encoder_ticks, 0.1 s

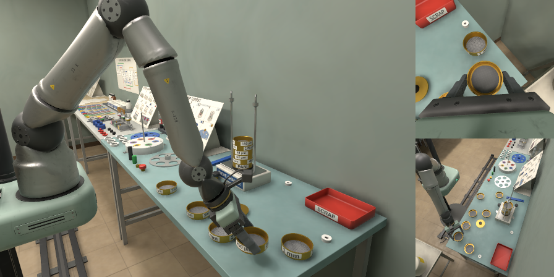R joints 47 42 -1 122 -30 -20 15, 431 -376 69, 49 -30 -82, -52 -85 0, 79. Torso joints 579. Base. Camera 44 -810 500, 51 81 -29, 84 -54 -3
2585,2523,2041,3435,1711,1821,2219,79,579,0,0,2048

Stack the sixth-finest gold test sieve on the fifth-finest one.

2549,2463,2063,3464,1717,1857,2223,69,579,0,0,2048
